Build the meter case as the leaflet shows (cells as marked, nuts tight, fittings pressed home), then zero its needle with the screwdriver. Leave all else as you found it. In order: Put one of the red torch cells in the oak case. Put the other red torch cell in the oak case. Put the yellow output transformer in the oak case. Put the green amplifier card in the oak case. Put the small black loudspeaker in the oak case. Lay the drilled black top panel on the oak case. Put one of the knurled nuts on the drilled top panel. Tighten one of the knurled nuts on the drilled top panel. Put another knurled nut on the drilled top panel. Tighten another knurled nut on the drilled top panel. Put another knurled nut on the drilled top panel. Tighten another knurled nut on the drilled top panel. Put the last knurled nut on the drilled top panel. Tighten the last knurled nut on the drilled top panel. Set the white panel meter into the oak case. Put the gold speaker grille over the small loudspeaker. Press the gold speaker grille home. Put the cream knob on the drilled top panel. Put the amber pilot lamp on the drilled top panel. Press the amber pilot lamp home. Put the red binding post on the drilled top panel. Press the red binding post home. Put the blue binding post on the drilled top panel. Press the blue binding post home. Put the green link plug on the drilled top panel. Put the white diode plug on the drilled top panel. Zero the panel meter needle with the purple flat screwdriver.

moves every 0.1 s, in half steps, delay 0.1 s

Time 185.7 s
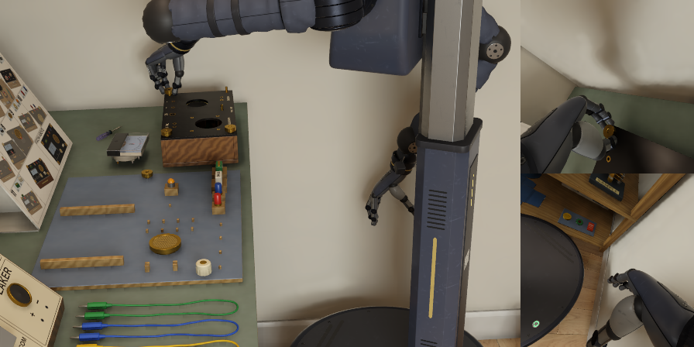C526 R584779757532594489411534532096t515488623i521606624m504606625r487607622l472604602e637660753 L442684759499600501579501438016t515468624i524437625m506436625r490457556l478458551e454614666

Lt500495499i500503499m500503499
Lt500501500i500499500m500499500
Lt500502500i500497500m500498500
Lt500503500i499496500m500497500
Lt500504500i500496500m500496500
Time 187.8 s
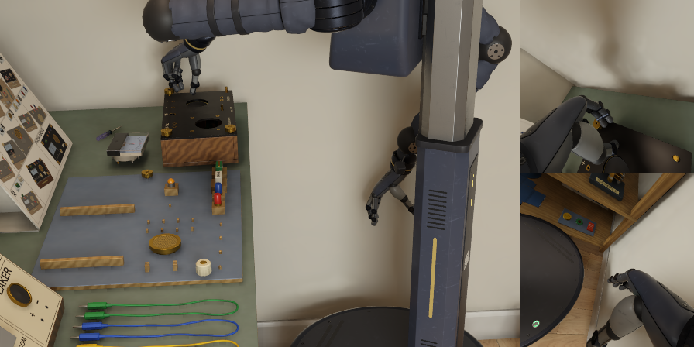C526 R584779757532594489411534532096t515488623i521606624m504606625r487607622l472604602e637661753 L452683758499600501578501438031t515476624i524430625m507431625r490460566l479461560e454613666

L472504468
L472506468m499496501
L474506475m499494502
L467504484m500495501
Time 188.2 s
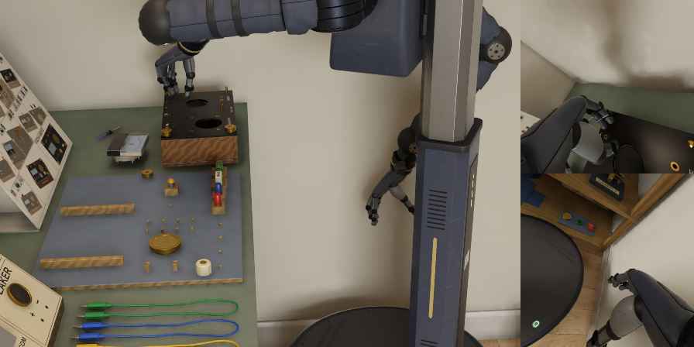C526 R584779757532594489411533532096t515488623i521606624m504606625r487607622l472604602e637661753 L448683752500600500578500438028t515476624i524433625m506433625r490460566l479461560e453613660

L465502496i500495501m500498500e498490496
L465502509i500493502
L474502523i500491502
L487502533i501490502
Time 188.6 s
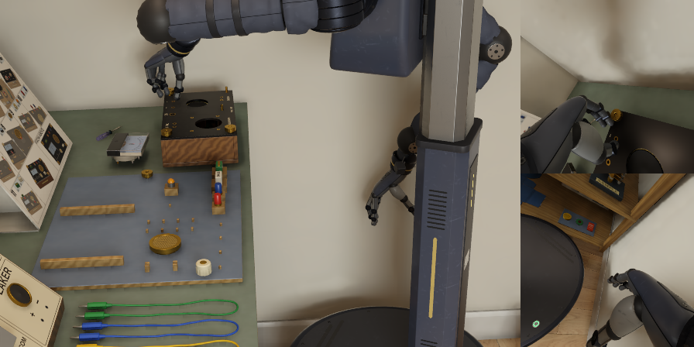C526 R584779757532594489411533532096t515488623i521606624m504606625r487607622l472604602e637661753 L441683751500600500579500439029t515476624i523435625m506430625r490460566l479461560e452612658

L503502535i501491501
L517500534
L522500527i501501500
L519500525i500504499
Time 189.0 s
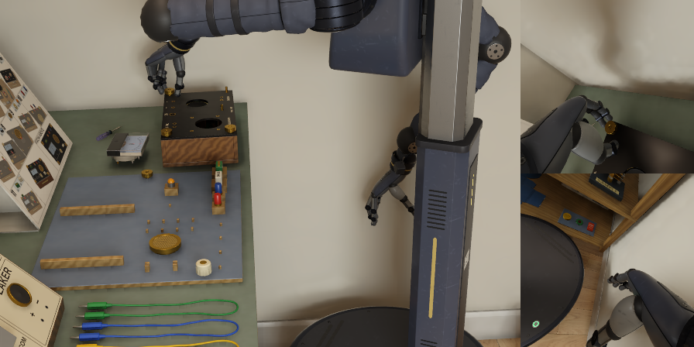C526 R584779757532594489411534532096t515488623i521606624m504606625r487607622l472604602e637661753 L443683759500600500579500439034t515476624i524425626m506429625r490460566l479461560e454613666

L520500520
L527500514i500503500m501503500
L529498502
L529498489i500501500m500504499e498494496
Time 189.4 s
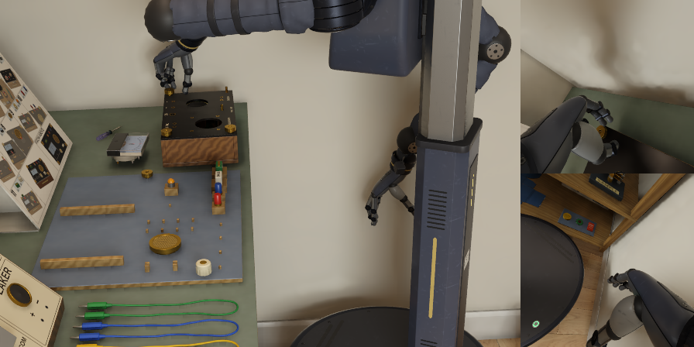C526 R584779757532594489411534532096t515488623i521606624m504606625r487607622l472604602e637661753 L447684762500600500579500438033t515476624i524430625m507428626r490460566l479461560e455614669

L520500478
L508500471
L495502468
L482504468m499501500
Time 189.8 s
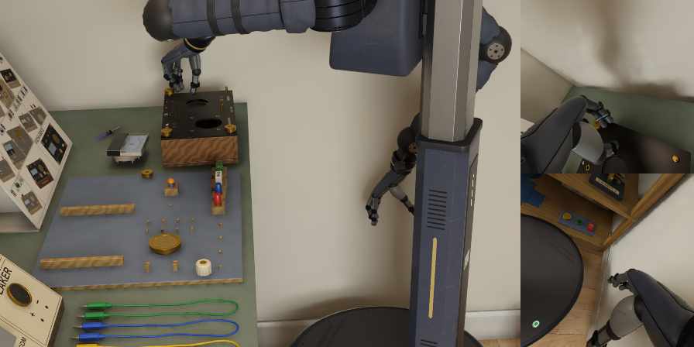C526 R584779757532594489411533532096t515488623i521606624m504606625r487607622l472604602e637661753 L452683758500600501578501438030t515476624i524430625m507432624r490460566l479461560e454613666

L472504468m499499501
L473506469m499496502
L473506476m499495502
L468504485m500496501
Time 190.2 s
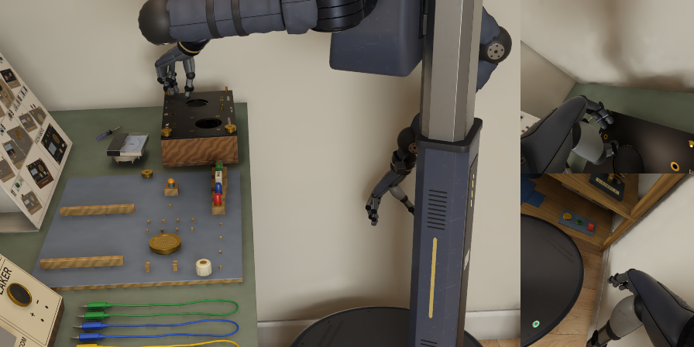C526 R584779757532594489411533532096t515488623i521606624m504606625r487607622l472604602e637661753 L448683752500600500578500438028t515476624i524433625m506432625r490460566l479461560e453613660

L465504496i500495501m500498500
L465504509i500492502e501496506
L473504522i500490502e502492520
L487502533i501488502e505498529
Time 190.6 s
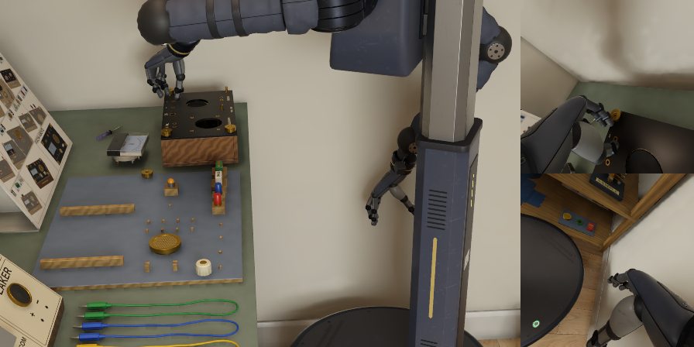C526 R584779757532594489411533532096t515488623i521606624m504606625r487607622l472604602e637661753 L441683751500600500579500439028t515476624i523436624m506430625r490460566l479461560e452612658

L503502535i501490501
R502500501 L517498534i502495501
L520498526i501501500
L517500524i500505500
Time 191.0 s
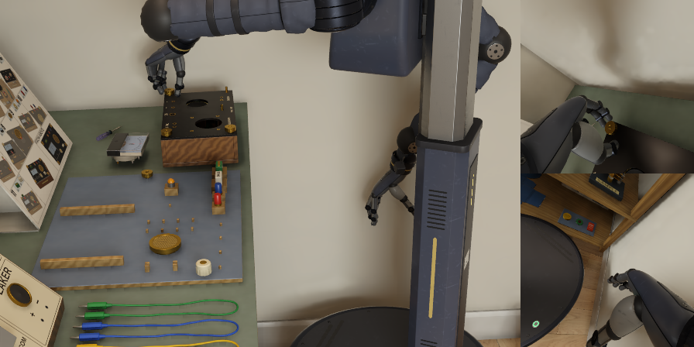C526 R584779757532594489411533532096t515488623i521606624m504606625r487607622l472604602e637661753 L443683759500600500579500438034t515476624i524425626m506429625r490460566l479461560e454613666

L518502519m501502500
L527500514
L532500502
L529500489m500503499
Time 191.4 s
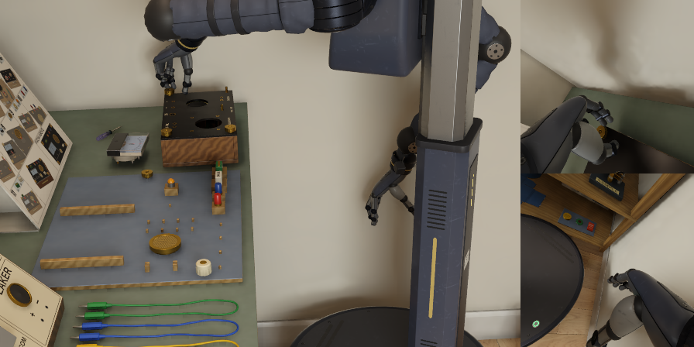C526 R584779757532594489411534532096t515488623i521606624m504606625r487607622l472604602e637661753 L448684762500600500579500438032t515476624i524430626m507429626r490460566l479461560e455614669

L520500478e495494486
L508500471
L495500468
L482502468m498501500
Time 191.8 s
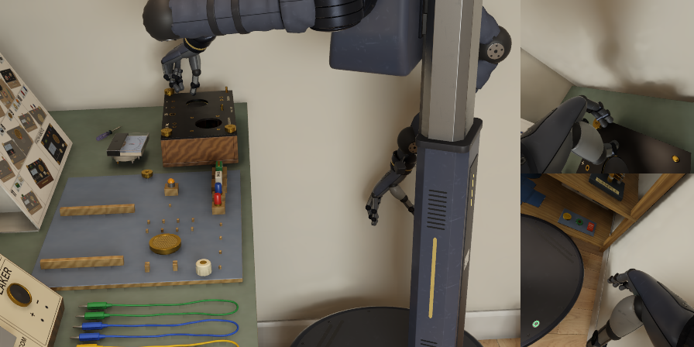C526 R584779757532594489411534532096t515488623i521606624m504606625r487607622l472604602e637660753 L452683758500600501578501438031t515476624i524430626m508431625r490460566l479461560e454613666

L472504468
L472506468m498496502
L471506475m499495502
L468504485i500498500m500497501
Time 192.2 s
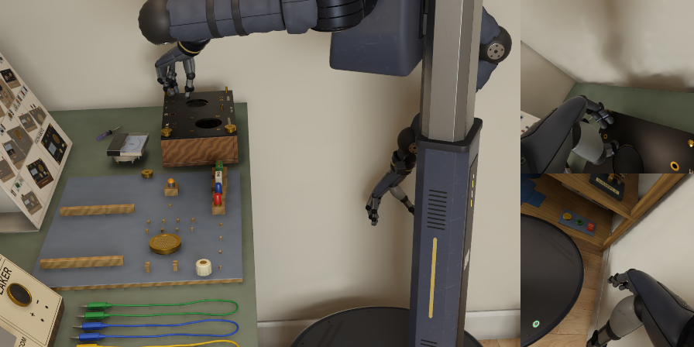C526 R584779757532594489411533532096t515488623i521606624m504606625r487607622l472604602e637661753 L448683752500600500578500438029t515476624i524433625m506432625r490460566l479461560e453612660

L465504496i500495500
L465504509i500493501e501496508
L473504522i501491502m501500500e502494520
L487502533i501489502
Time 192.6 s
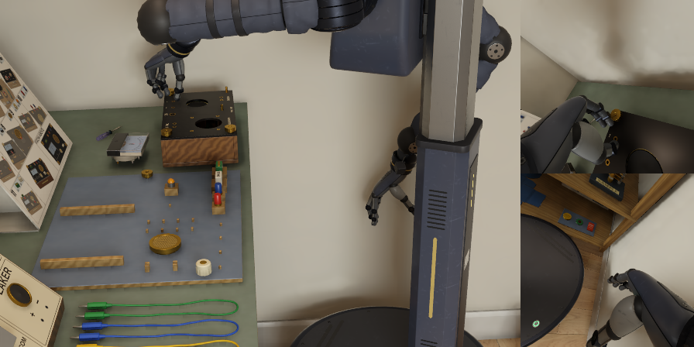C526 R584779757532594489411533532096t515488623i521606624m504606625r487607622l472604602e637660753 L441683751500600500579500439028t515476624i523436624m506430625r490460566l479461560e452612658

L505500536i501491501
L518498532
L516500522i501500500
L499500514i500504500
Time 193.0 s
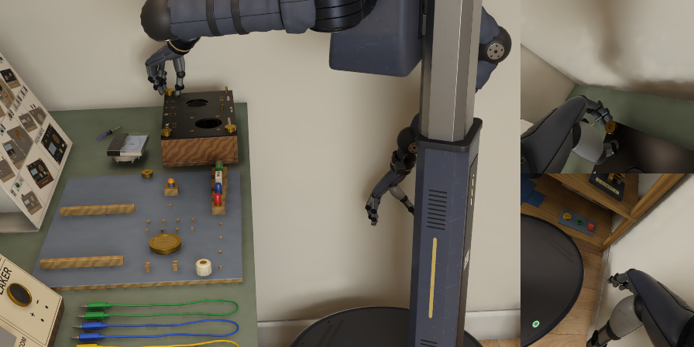C526 R584779757532594489411534532096t515488623i521606624m504606625r487607622l472604602e637661753 L443684758500600500579500439034t515476624i524425626m507429626r490460566l479461560e454613665

L492500507
L495500504i500504499
L499500502i500502500
Li500501500
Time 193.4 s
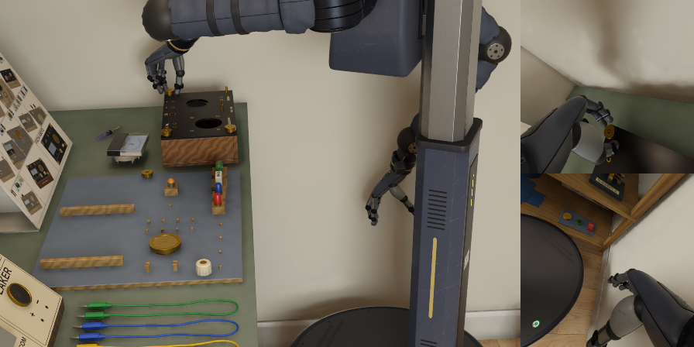C526 R584779757532594489411534532096t515488623i521606624m504606625r487607622l472604602e637661753 L442684759500600500579500439031t515476624i524430625m507430626r490460566l479461560e454613666

hold
L502500497
L509500492
L514500498
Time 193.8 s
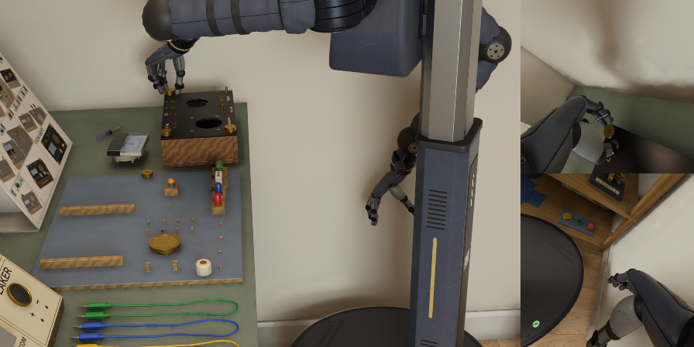C526 R584779757532594489411534532096t515488623i521606624m504606625r487607622l472604602e637661753 L442684759500600500579500438031t515476624i524430626m507430626r490460566l479461560e454613666

L516500512
L521500519
L528500517m500503499
L532500505e502498507
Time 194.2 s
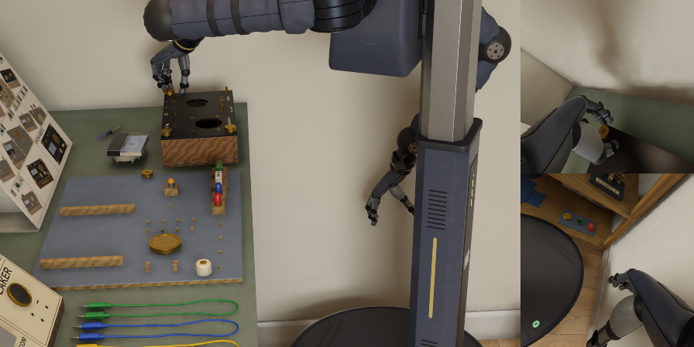C526 R584779757532594489411534532096t515488623i521606624m504606625r487607622l472604602e637661753 L446684761500600500579500439033t515476624i524430626m507427626r490460566l479461560e454613668

L529498489m499504499e498494496
L520498478m499504499e495496486
L508500471e493496477
L495502468
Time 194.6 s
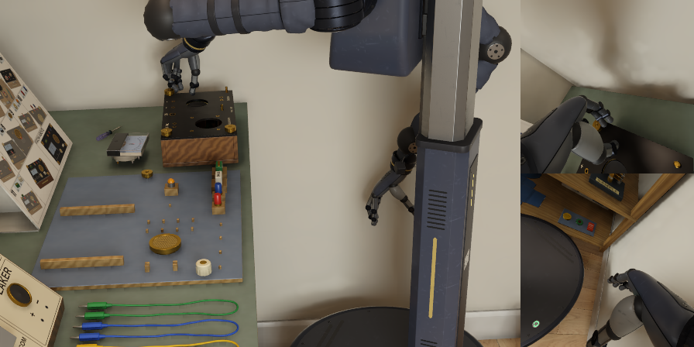C526 R584779757532594489411534532096t515488623i521606624m504606625r487607622l472604602e637661753 L451684759500600500579500438031t515476624i524430626m507430625r490460566l479461560e454613668

L482502468
L473504469
L473506469m499496501
L473506476m499495502
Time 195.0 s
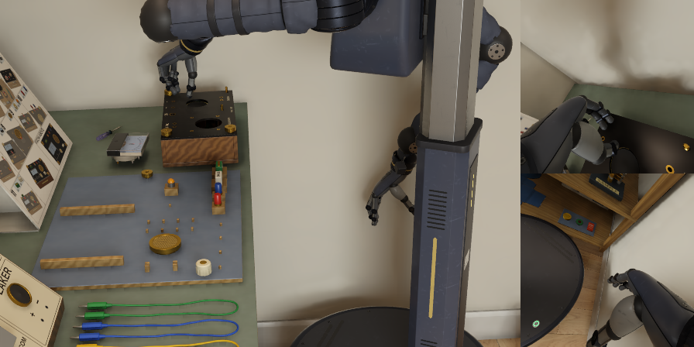C526 R584779757531594489411533532096t515488623i521606624m504606625r487607622l472604602e637661753 L449683753500600500579501438028t515476624i524431625m506435624r490460566l479461560e453612662

L467504484m500496501
L465502496i500495501
L465502509i500492501m501499500
L474502523i500491501
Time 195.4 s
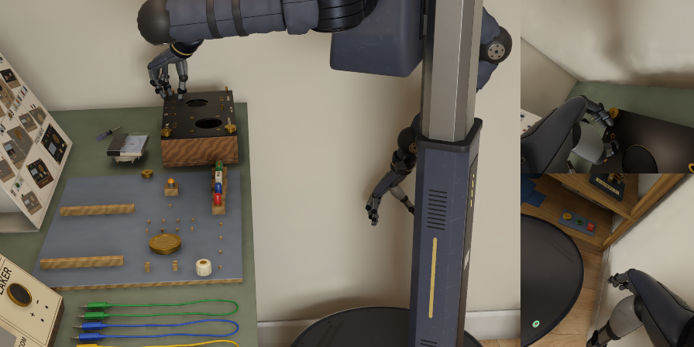C526 R584779757532594489411533532096t515488623i521606624m504606625r487607622l472604602e637661753 L443684750500600500579500438028t515476624i523437624m506430625r490460566l479461560e452612658

L487502533i501489502e505496529
L505502536i501492501
L517498534
L520498526i501501500
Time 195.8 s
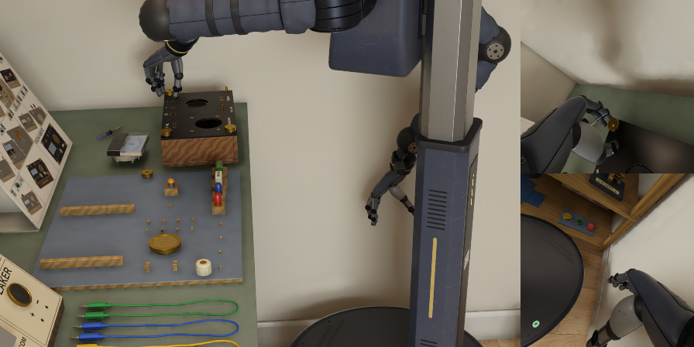C526 R584779757532594489411534532096t515488623i521606624m504606625r487607622l472604602e637661753 L442684757500600500579500438033t515476624i523426626m506430625r490460566l479461560e453612663

L517500524i500504500
L520502520i500504500
L527500514
L532500502m500504499
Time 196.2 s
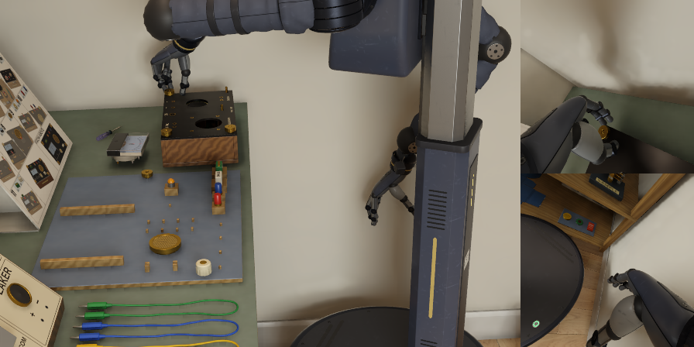C526 R584779757532594489411534532096t515488623i521606624m504606625r487607622l472604602e637661753 L446684761500600500579500439033t515476624i524429626m506428626r490460566l479461560e454613668

L529500489
L520500478
L508500471i500501500m500503500e493492477
L495500468m499503500e492492474
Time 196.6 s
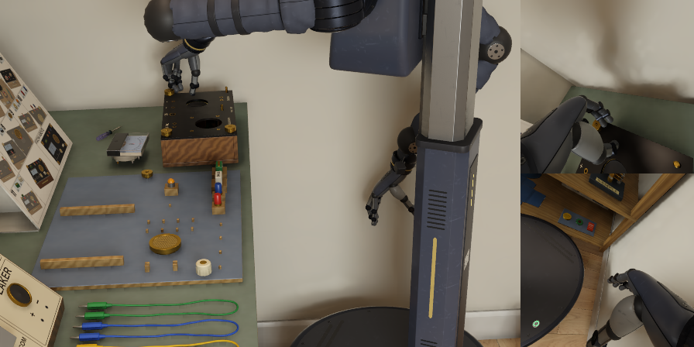C526 R584779757532594489411534532096t515488623i521606624m504606625r487607622l472604602e637661753 L452684759500600500578500438032t515476624i524429626m507430625r490460566l479461560e454614667

L481502470e492494471
L472504468m498499500e492494471
L472506468m499495501
L473506476m499494502
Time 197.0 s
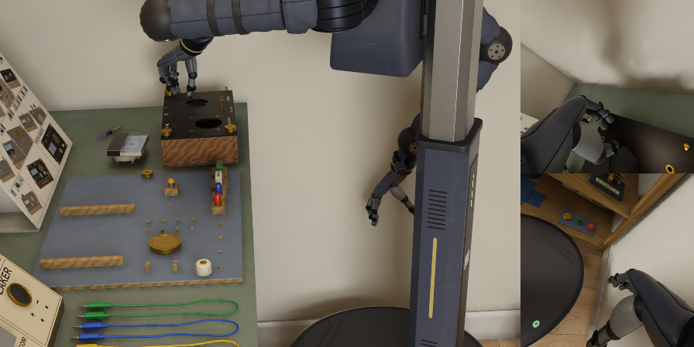C526 R584779757531594489411533532096t515488623i521606624m504606625r487607622l472604602e637661753 L449683753500600500578501438028t515476624i524431626m506435624r490460566l479461560e453612662

L468504485m500496501
L465504496i500495500
L465502509i500492501m501499500
L473502522i501490501
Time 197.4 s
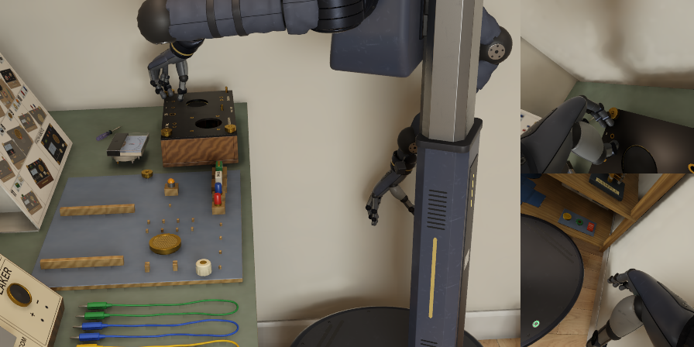C526 R584779757532594489411533532096t515488623i521606624m504606625r487607622l472604602e637661753 L443684750500600500579500438028t515476624i523437624m506430625r490460566l479461560e452612658

L487502533i501488502
L505500536i501491501
L517498534i501494501
L520498526i501501500
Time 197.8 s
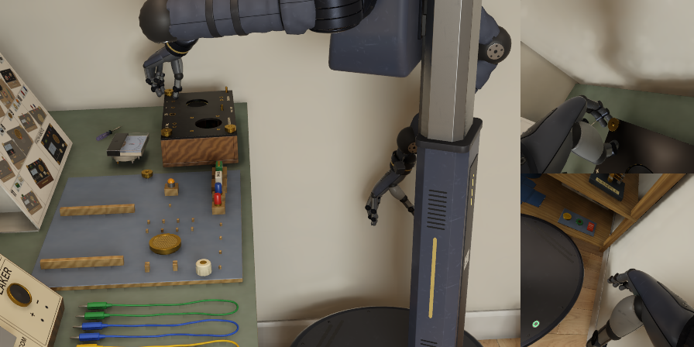C526 R584779757532594489411534532096t515488623i521606624m504606625r487607622l472604602e637661753 L442684757500600500579500438034t515476624i524425625m506430625r490460566l479461560e453612663

L519500525i500504500e508498526
L520500520i500505500m500502500
L527500514
L529500502i500502500m500504499
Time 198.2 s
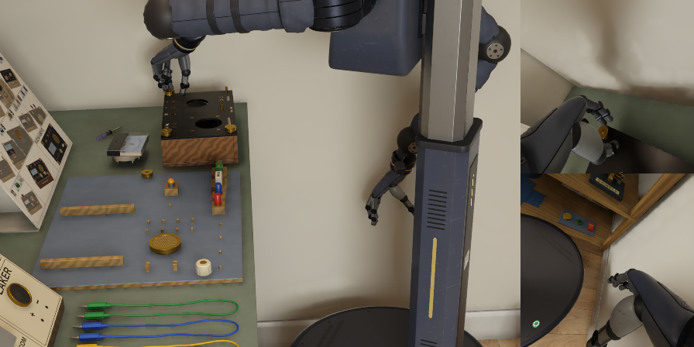C526 R584779757532594489411534532096t515488623i521606624m504606625r487607622l472604602e637660753 L446684761500600500579500439033t515476624i524429626m507428626r490460566l479461560e455612668

L529500489
L520500478m499504499
L508500471
L495500468m499503499
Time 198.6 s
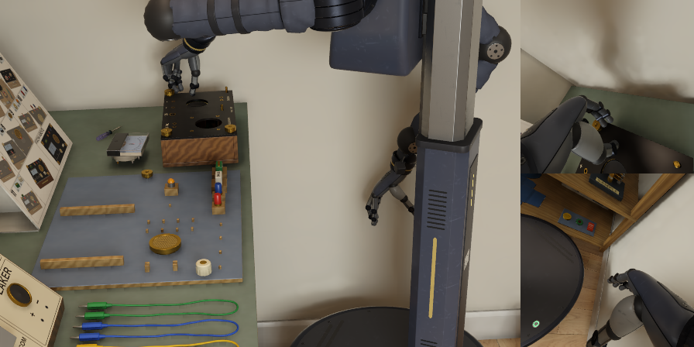C526 R584779757532594489411534532096t515488623i521606624m504606625r487607622l472604602e637661753 L451684759500600500578500438032t515476624i524430626m507429626r490460566l479461560e454613668

L482502468
L474502465e492492471
L476504459m499496501e491490465
L474504465m499495502e493494464
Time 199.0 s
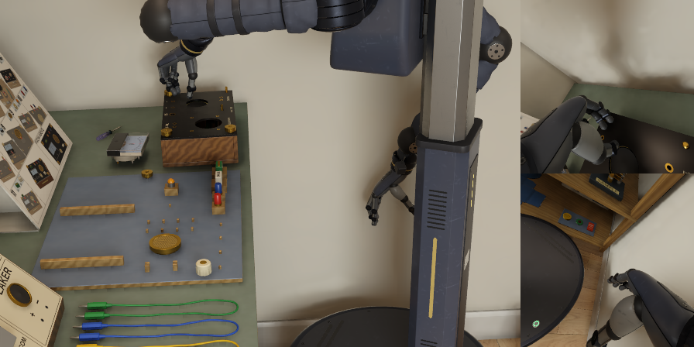C526 R584779757532594489411533532096t515488623i521606624m504606625r487607622l472604602e637661753 L449684752500600500579501438029t515476624i524431625m506434624r490460566l479461560e453612662

L465502480m500497501e496496476
L460500499e499498494
L463500515e501498508
L475500529e504500524
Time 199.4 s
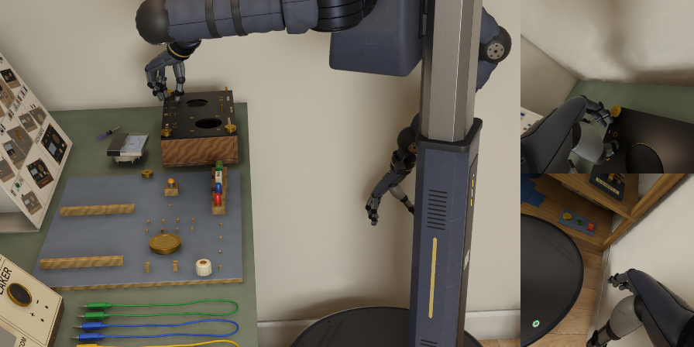C526 R584779757532594489411534532096t515488623i521606624m504606625r487607622l472604602e637661753 L442684749500600500579500439031t515476624i524430626m506430625r490460566l479461560e452611657

L486500537e507504533
L500498538e507502536
L514500534e507500533
L519498525e506500525
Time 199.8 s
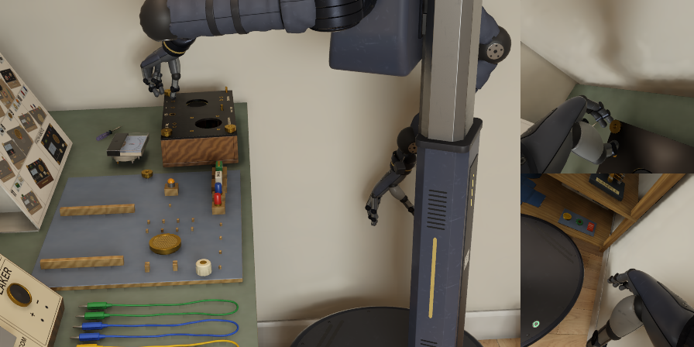C526 R584779757532594489411534532096t515488623i521606624m504606625r487607622l472604602e637661753 L440684757500600500579500438031t515476624i524430626m506430625r490460566l479461560e453612663

hold
L502500501
hold
hold
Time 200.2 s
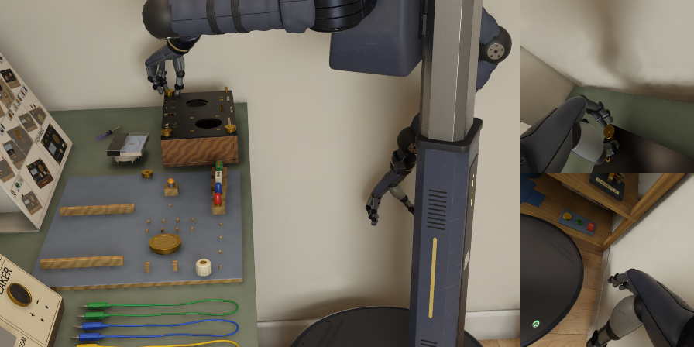C526 R584779757532594489411534532096t515488623i521606624m504606625r487607622l472604602e637661753 L442684759500600500579500438031t515476624i524430626m506430625r490460566l479461560e454612667

L505500496
L512498494
L515498504
L516500518
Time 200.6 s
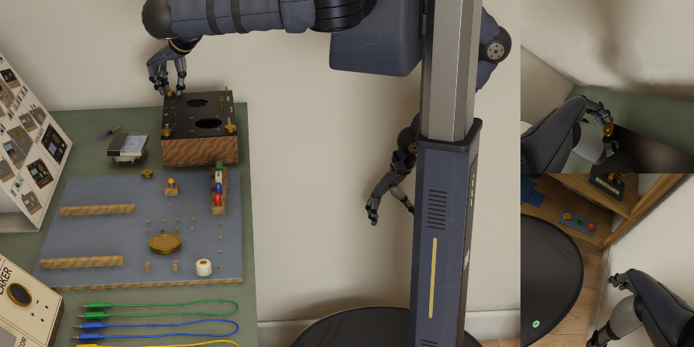C526 R584779757532594489411534532096t515488623i521606624m504606625r487607622l472604602e637661753 L443684759500600500579500439032t515476624i524430626m506429626r490460566l479461560e454612666

L525500520
L530500511m501503499
L531500496m501504499
L526500482
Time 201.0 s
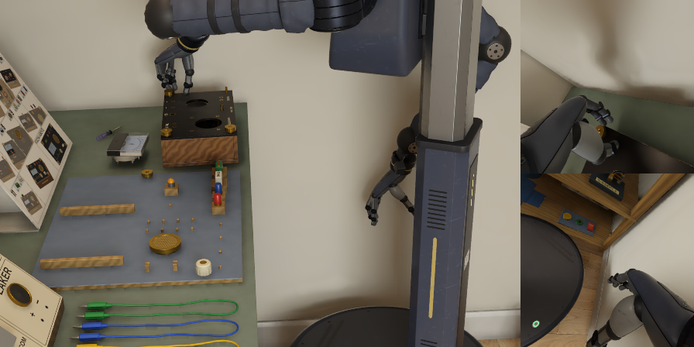C526 R584779757532594489411534532096t515488623i521606624m504606625r487607622l472604602e637661753 L448684762500600500579500438032t515476624i524430626m506428626r490460566l479461560e455613669

L514500473m500503499
L503500470
L488502470m499503500
L476502469e492490474
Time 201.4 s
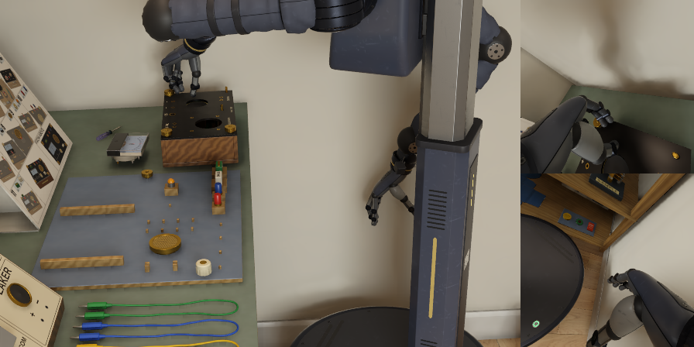C526 R584779757532594489411533532096t515488623i521606624m504606625r487607622l472604602e637661753 L452684757500600500578500438031t515476624i524430626m508431624r490460566l479461560e454613666

L472504461
L476506459m499495502
L469504471m499496501
L463500489m500497500
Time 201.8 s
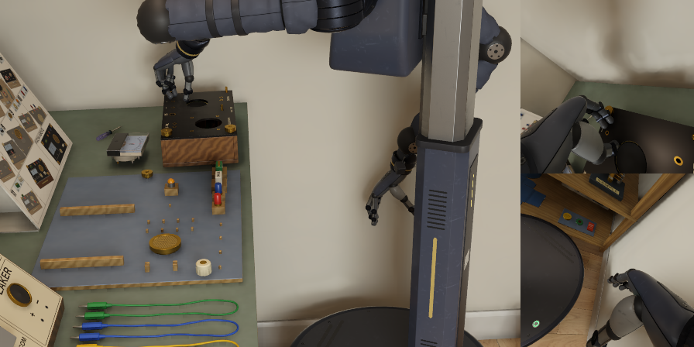C526 R584779757532594489411534532096t515488623i521606624m504606625r487607622l472604602e637661753 L446684749500600500579500438030t515476624i524432625m506432625r490460566l479461560e452612657

L461500508
L468500521
L480500532
L492500539e507498536
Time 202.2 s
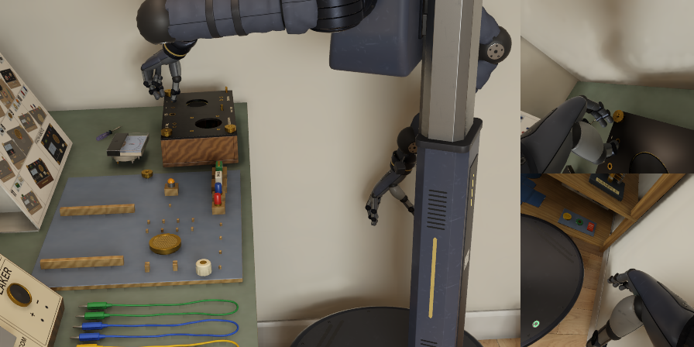C526 R584779757532594489411534532096t515488623i521606624m504606625r487607622l472604602e637661753 L439684752500600500579500439031t515476624i524430626m506430625r490460566l479461560e452612658

L508500539e509500537
L518498532e508502529
L515500517e504500518
hold
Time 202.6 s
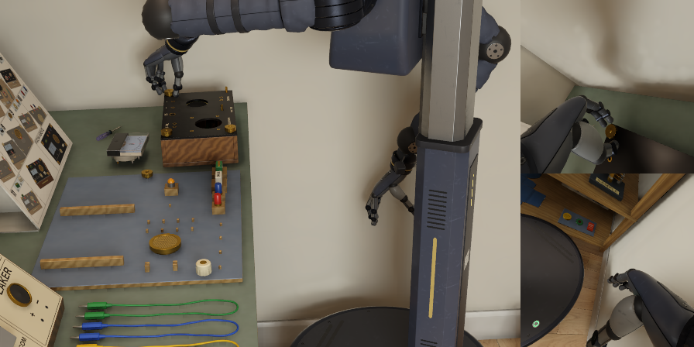C526 R584779757532594489411533532096t515488623i521606624m504606625r487607622l472604602e637661753 L441684759500600500579500438031t515476624i524430626m506430625r490460566l479461560e454612667

hold
hold
Lt500496500i500505500m500504500
Lt500488500i500513500m500512500
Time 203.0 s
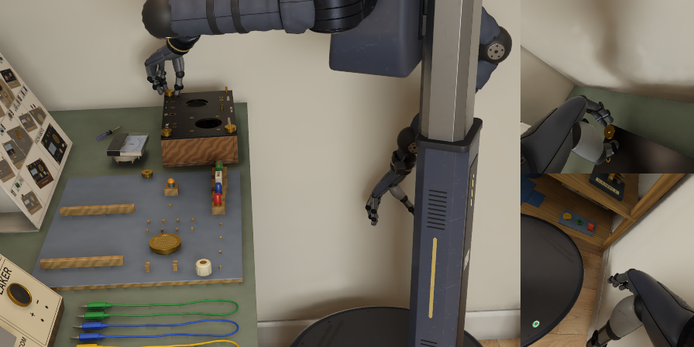C526 R584779757532594489411534532096t515488623i521606624m504606625r487607622l472604602e638661753 L441684759500600500579500438031t515476624i524430626m506430625r490460566l479461560e454612667

hold
Lt500490500i500507500m500507500
Lt501497498i499503498m500501498
Lt502489496i498506497m499504497r500500497l500499498
